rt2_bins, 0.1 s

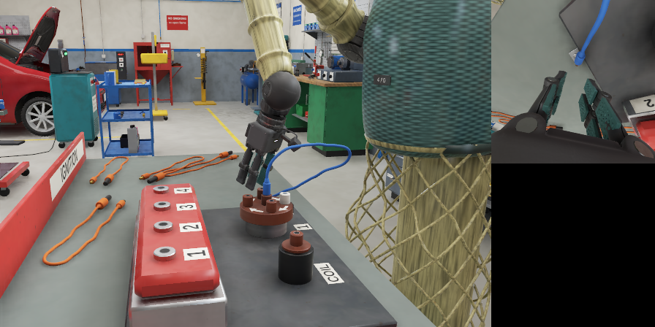R 622 -10 78, 13 -32 -94, 93 38 0, 35. Base. Camera 1167 868 384, -50 -83 -25, -86 51 0

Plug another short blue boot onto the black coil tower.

0 126 132 122 127 126 130 194 128 128 128
